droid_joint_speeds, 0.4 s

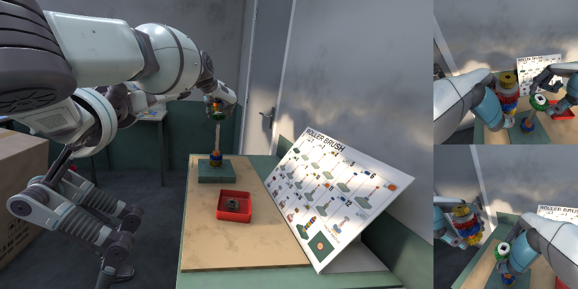R joints -5 118 63 132 96 -44 79, 591 -72 1109, -8 57 -82, 99 13 0, 31, tips 22 22 153, 22 92 154, 9 56 79. L joints 135 56 -67 133 82 -75 92, 591 48 1125, 0 -52 -85, -100 1 0, 47, tips 21 -24 153, 30 -91 155, 6 -92 154. Torso joints 284. Base. Camera 494 -872 1262, 11 94 -33, 99 -10 5

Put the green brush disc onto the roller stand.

[-0.06, -0.01, -0.09, 0.07, -0.20, 0.09, 0.10, 0.87, 0.000, 0.000, 0.000, 0.000, 0.000, 0.000, 0.000, 0.000, 0.000, 0.00, 0.00, 0.00, 0.00, 0.00, 0.00, 0.00, 0.73, 0.000, 0.000, 0.000, 0.000, 0.000, 0.000, 0.000, 0.000, 0.000, 0.000, 0.000, 0.000, 0.000]
